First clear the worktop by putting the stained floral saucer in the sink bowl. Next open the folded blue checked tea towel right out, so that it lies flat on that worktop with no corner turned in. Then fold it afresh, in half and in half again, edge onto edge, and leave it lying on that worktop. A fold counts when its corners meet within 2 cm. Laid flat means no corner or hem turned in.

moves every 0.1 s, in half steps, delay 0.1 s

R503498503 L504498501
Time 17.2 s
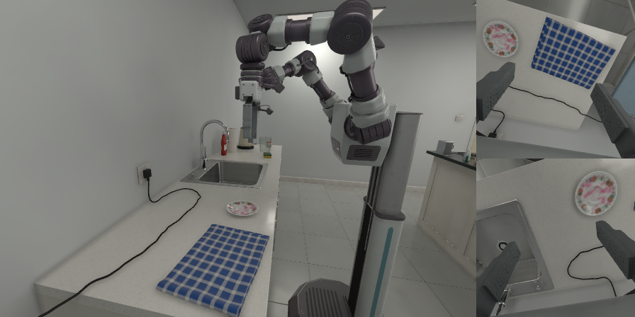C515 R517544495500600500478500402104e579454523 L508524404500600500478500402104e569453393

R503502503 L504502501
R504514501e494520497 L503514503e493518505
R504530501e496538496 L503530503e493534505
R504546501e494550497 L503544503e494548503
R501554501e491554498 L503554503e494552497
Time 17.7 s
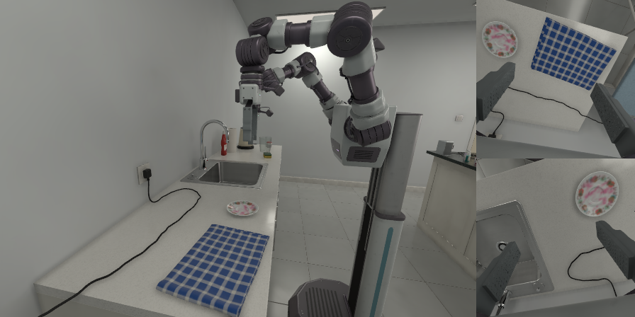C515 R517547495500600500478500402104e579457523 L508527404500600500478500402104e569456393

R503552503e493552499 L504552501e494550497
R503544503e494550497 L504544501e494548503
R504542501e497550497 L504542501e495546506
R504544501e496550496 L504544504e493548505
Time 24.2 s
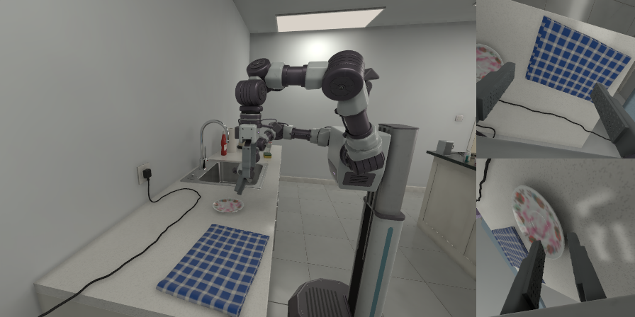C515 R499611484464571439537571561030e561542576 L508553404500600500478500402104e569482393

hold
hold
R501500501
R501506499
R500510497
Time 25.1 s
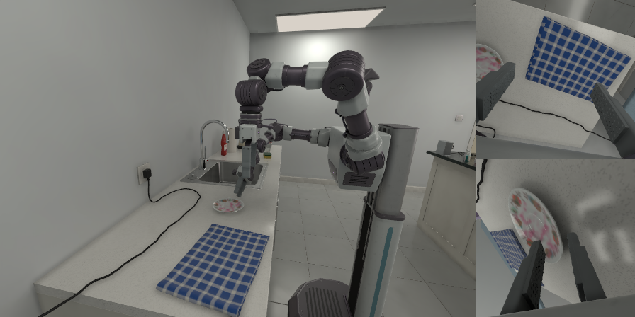C515 R498613483464571439537571561030e561544575 L508553404500600500478500402104e569482393

R500510497
R500510497
R500508497
R500508497
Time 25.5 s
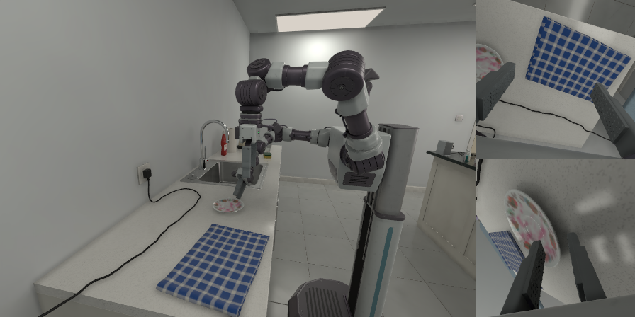C515 R497615483464571439537571561030e560545574 L508553404500600500478500402104e569482393

R501506499
R503504500
R503504503
R503504503
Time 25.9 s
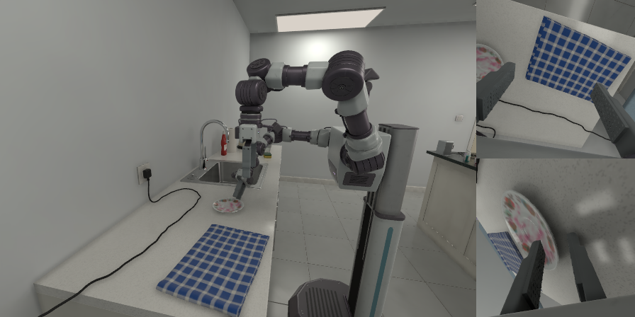C515 R497617482464571439537571561030e560547573 L508553404500600500478500402104e569482393

R503498503
hold
hold
hold
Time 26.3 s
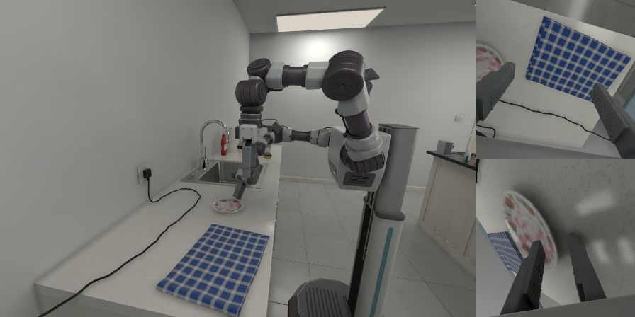C515 R497617482464571439537571561030e560547573 L508553404500600500478500402104e569482393

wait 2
R498498493
R494496486
R489496479
R489496479
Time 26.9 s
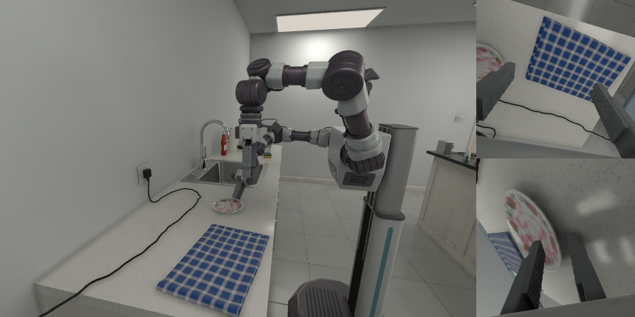C515 R496617481464571439537571561030e559547572 L508553404500600500478500402104e569482393

R495498485
hold
hold
hold
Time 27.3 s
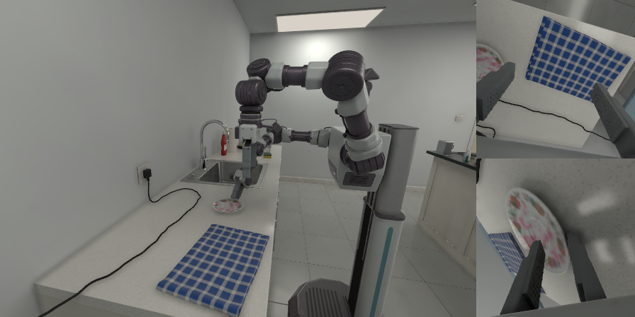C515 R495617478464571439537571561030e558547569 L508553404500600500478500402104e569482393

hold
R501498501500500500470
hold
hold
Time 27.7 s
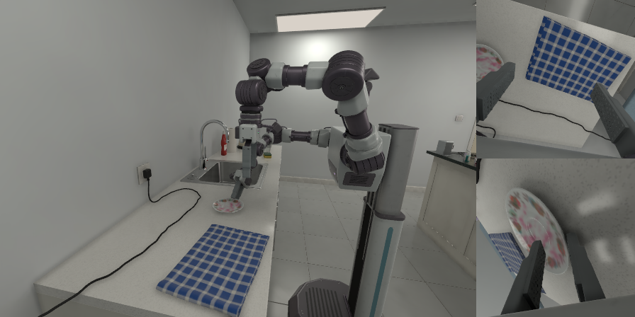C515 R495617478464571439537571561026e558547569 L508553404500600500478500402104e569482393

hold
hold
hold
hold
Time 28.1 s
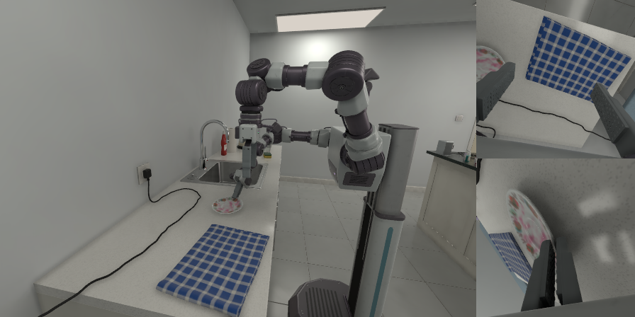C515 R494616478464571439537571560005e558547569 L508553404500600500478500402104e569482393

hold
hold
hold
R504486504
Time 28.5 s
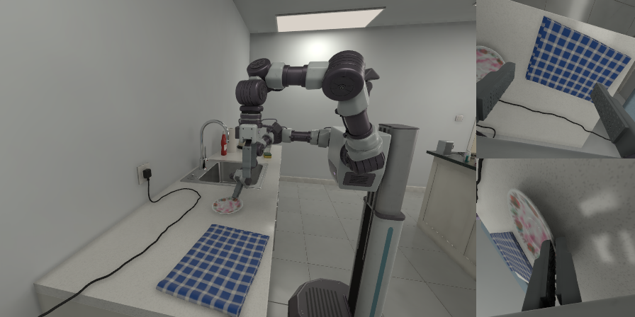C515 R494616478463570439536571560004e558547569 L508553404500600500478500402104e569482393

R503468508
R502452521
R500448541500502500500
R496454570497506503500
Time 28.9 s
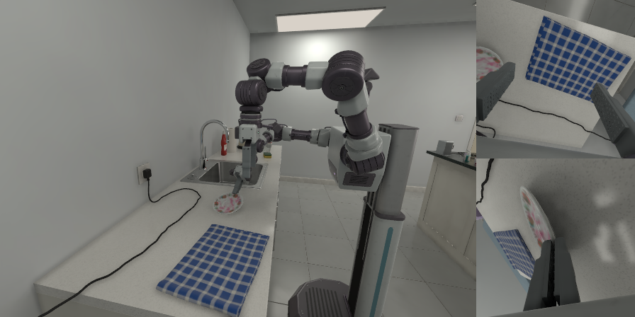C515 R495610481464571439537571560002e559544571 L508553404500600500478500402104e569482393

R494462592495510506500
R492472612492512506500e550494576
R489478618492512506500e553500573
R489484621493512505500e552502564
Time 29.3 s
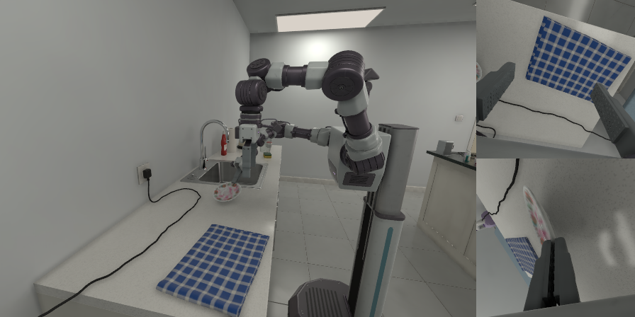C515 R493604499457567440539574555002e566541583 L508553405500600500478500402104e569482393

R489490621497514503500
R491494622499514501500
R491498622499514501500
R492500621499514501500
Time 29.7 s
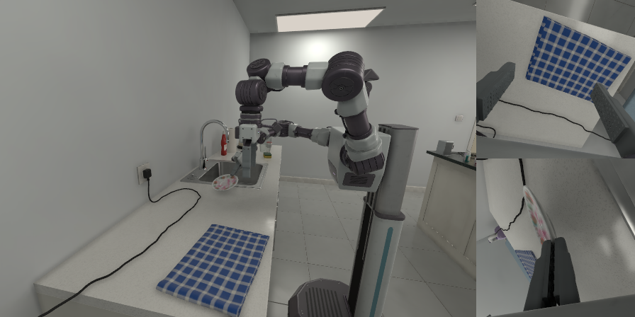C515 R490602523451566442542576550002e577541596 L508553404500600500478500402104e569483393

R492502623500514500500
R492502623500514500500
R492502621500514500500e529500521
R492502621501514501500e526498519
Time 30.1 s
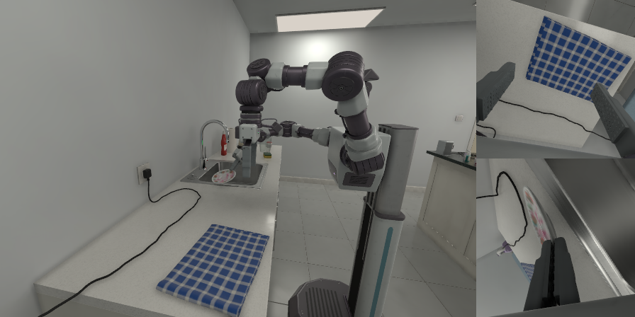C515 R488603544447565446546576546002e586542603 L508552405500600500478500402104e569483393

R491500619500514503500
R494508616499514501500
R493520611500512500500
R494540595500508500500
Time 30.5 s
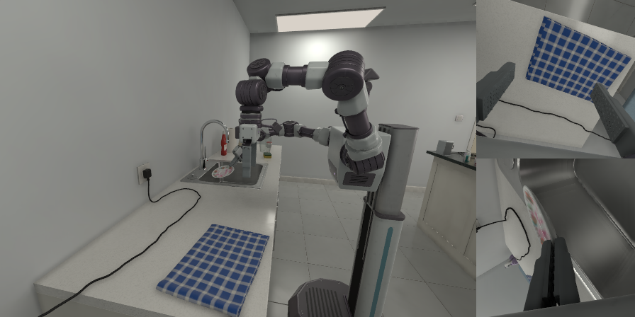C515 R486604571441565452550576541002e591543607 L508552405500600500478500402104e569482393

R496558578501506501500
R499578554
R499586534
R501594514
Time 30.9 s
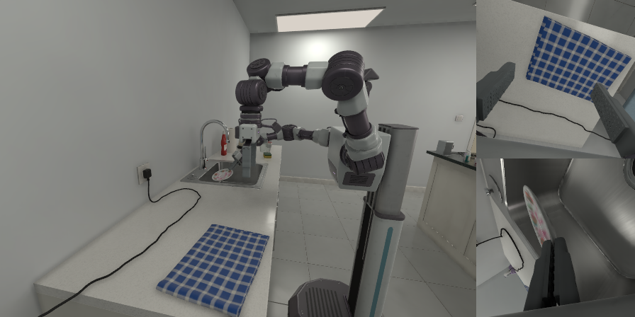C515 R485617586440565454552576540002e590549607 L508552405500600500478500402104e569482393

R502596504
R504594498
R504590498
R503578500
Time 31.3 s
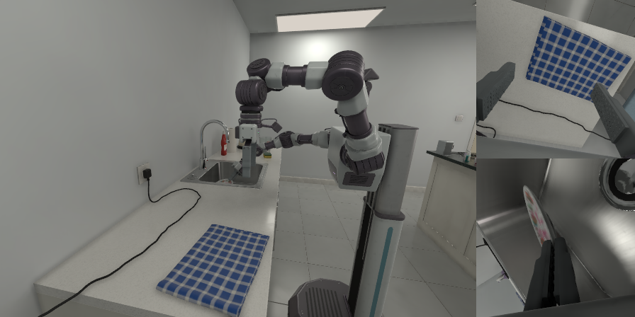C515 R485637587440565454552576540002e587561604 L508552405500600500478500402104e569482393

R503566500
R503548500
R504532498
R503514497
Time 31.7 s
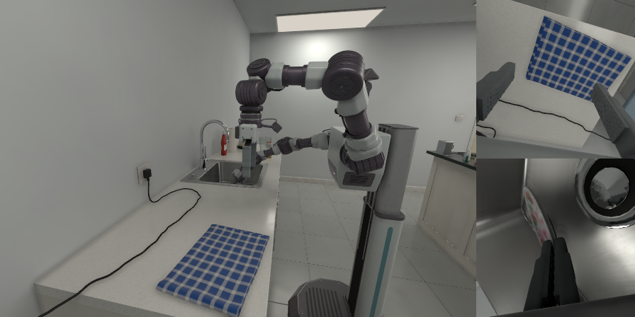C515 R485649587439565454552576540002e584570599 L508552405500600500478500402104e569482393

hold
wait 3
R503496500499500501500
R503496497
R503496497
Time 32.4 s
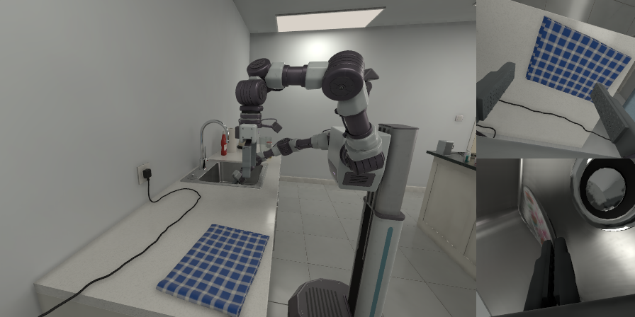C515 R485651587439565454552576540002e583572598 L508552405500600500478500402104e569482393

hold
hold
hold
R503500500
R503504500
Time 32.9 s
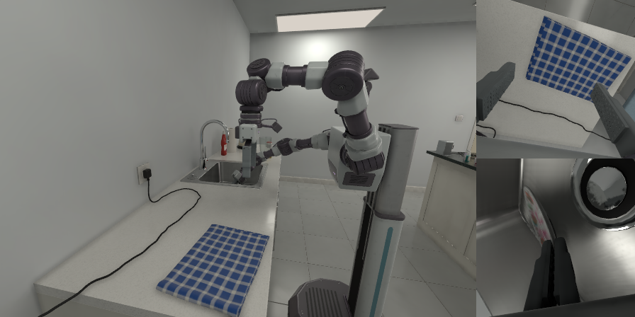C515 R485651587439565454551576540002e583572598 L508552405500600500478500402104e569482393

R503506497
R503504497
R503502497
R503502500
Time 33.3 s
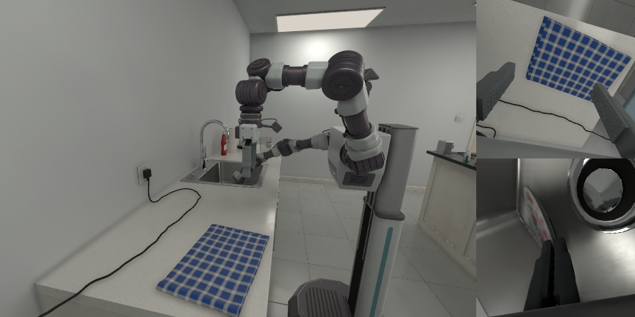C515 R485652587439565454551576540002e583573597 L508552405500600500478500402104e569482393

R501504499
R501504499
R503504497
R504504498
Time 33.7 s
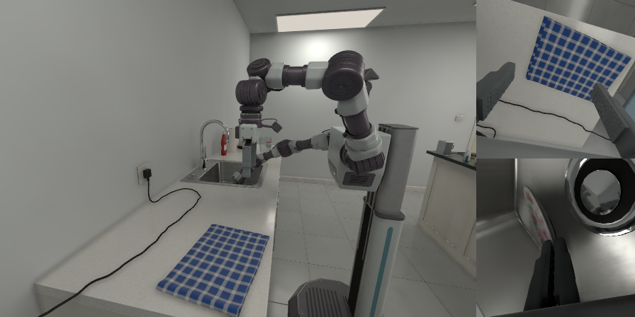C515 R484654587439565454551576540002e582574596 L508552405500600500478500402104e569482393

R504504498
R504506498
R503496500
hold
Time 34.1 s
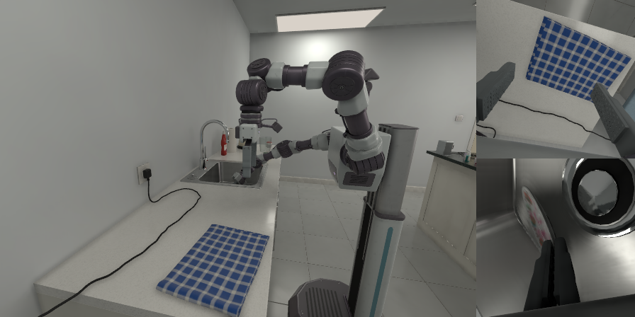C515 R485655587439564454551577539002e582576596 L509552405500600500478500402104e569482393

hold
R503496497
hold
hold
R503500500500500500530
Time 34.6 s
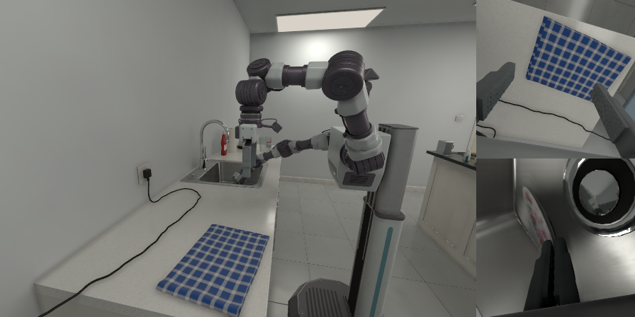C515 R485654587439565454551576540002e582575596 L508552405500600500478500402104e569482393

R503502500
R504506498
R504506498
R504508498
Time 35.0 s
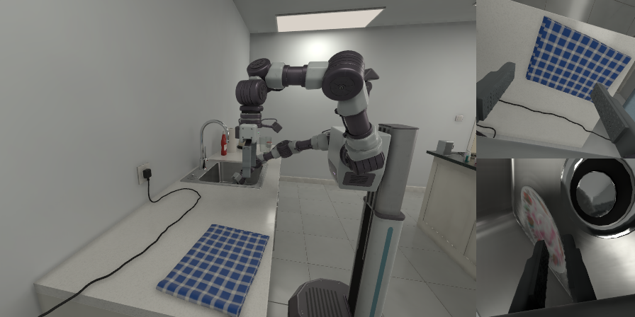C515 R485655587439565454551576540020e582576595 L508552405500600500478500402104e569482393

R503506500
R509504502
R514498508
R522490512
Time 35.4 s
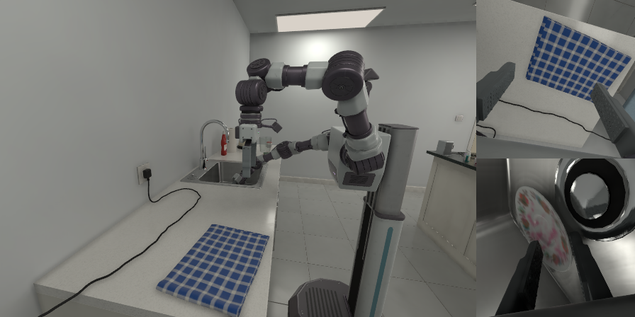C515 R485657587439565454551576540036e582577595 L508552405500600500478500402104e569482393

R523478513
R519456512
R512434505
R501414499
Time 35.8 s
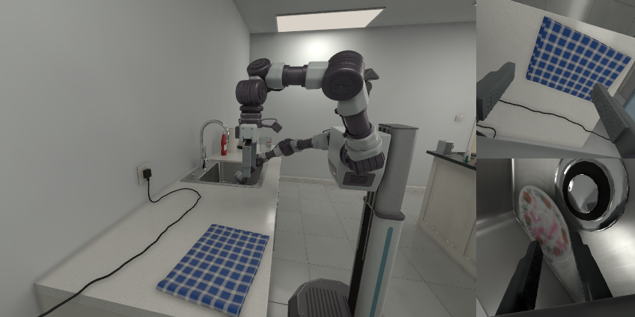C515 R489653590439565454551576540036e586573600 L508552405500600500478500402104e569482393

R495400493
R491390489
R491386489
R490382488
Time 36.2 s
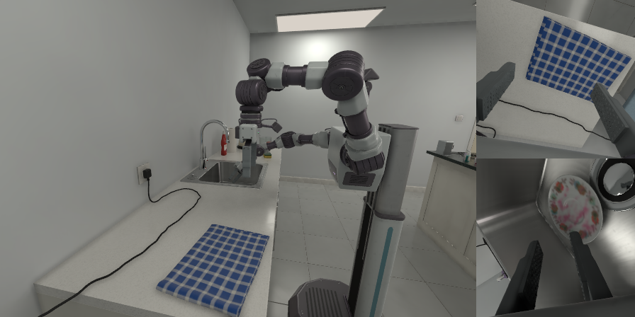C515 R488632589439565454551576540036e590561606 L508552405500600500478500402104e569482393

R491386486501498499500
R502400480506494497500
R516420471511490497500
R535442459520484496500e510438504
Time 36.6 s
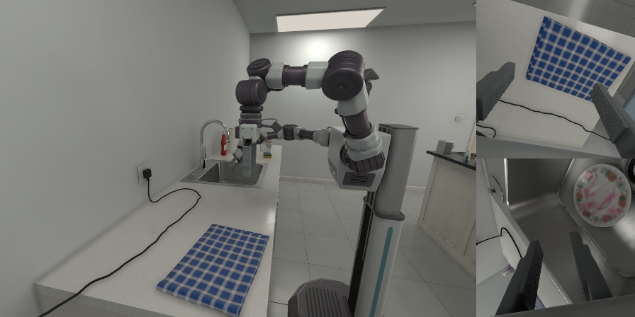C515 R487611586441567455551575543036e592549608 L508552405500600500478500402104e569482393

R550460451527480495500e508442500
R560472447529478492500e506448497
R561476445531476490500e503452494
R561478445532474492500e498450490
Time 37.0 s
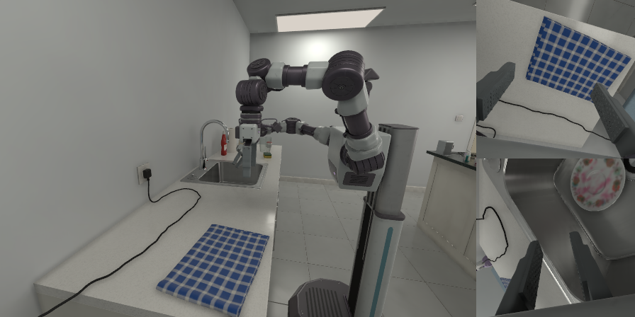C515 R496603577449576460547563561036e595537609 L509552405500600500478500402104e569482393

R561478445532474492500
R561476445532476492500
R561474445532476492500
R560474447531476490500
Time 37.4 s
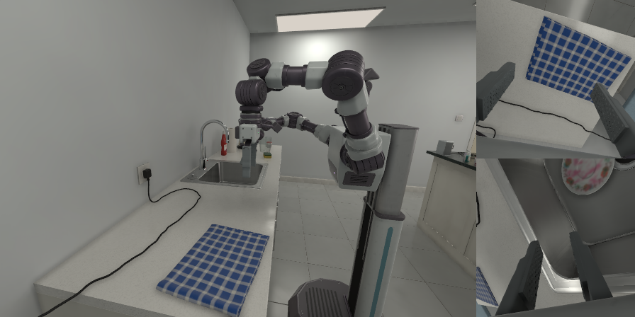C515 R508599566459586471538545581036e596528608 L508553405500600500478500402104e569482393

R559476448531476490500
R559476448531476490500
R560474449532476492500e475440456
R560474449529476492500e475440450
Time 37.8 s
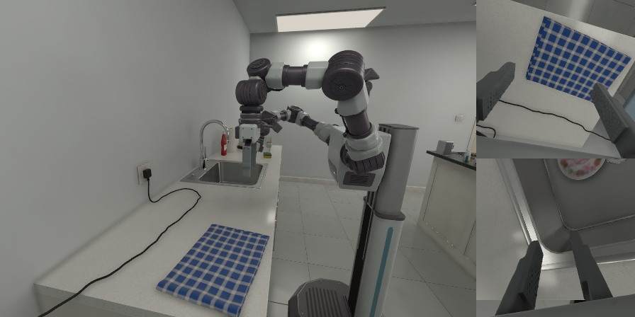C515 R519594556468593485526524594036e593518602 L508553405500600500478500402104e569482393

R557474452529476492500
R548478460525480493500
R536484470520486494500
R522492485510492495500
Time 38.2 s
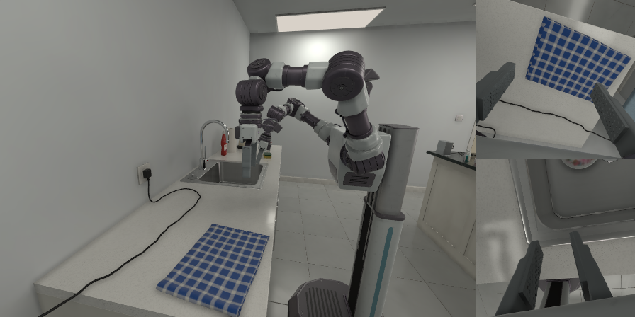C515 R530590548473596499512505599036e589506593 L508552404500600500478500402104e569482393

hold
hold
hold
hold
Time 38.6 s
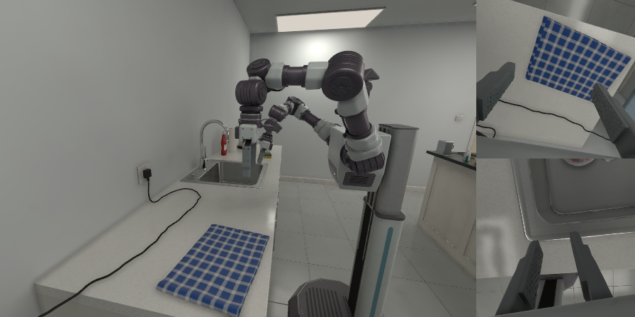C515 R531589547475597501509502600036e588504590 L508553405500600500478500402104e569482393

hold
hold
R503500497
hold
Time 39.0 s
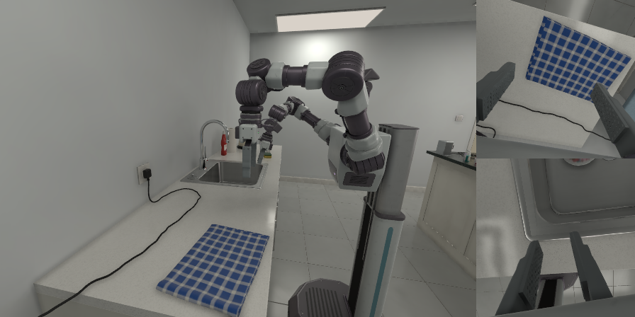C515 R531589546475597500509502600036e588504590 L508553404500600500478500402104e569482393

R503500500
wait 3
L504496498
L505494491500502503500
L508492483
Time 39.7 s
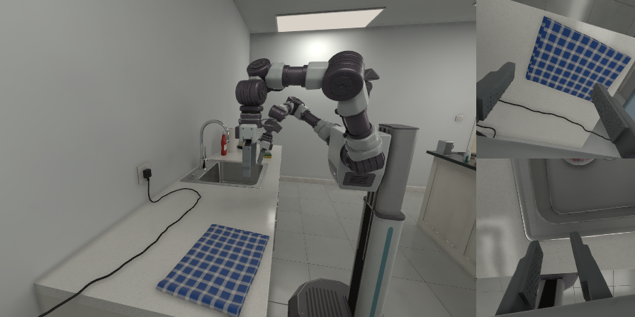C515 R531589546475597500509502600036e587504590 L508552404500600500478500402104e569482393

L512488475502504504500
L513486468500504506500
L517484461499506507500
L521484454499508507500e530492479
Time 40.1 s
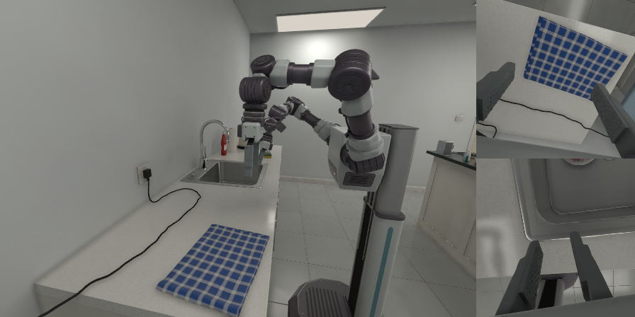C515 R531589546475597500509502600036e587504590 L510551400497600501476500403104e572482389

L523482451502510507500e539492476
L526484445503510508500e543496471
L530486441502510510500e547502464
L534490439502512510500e549506461
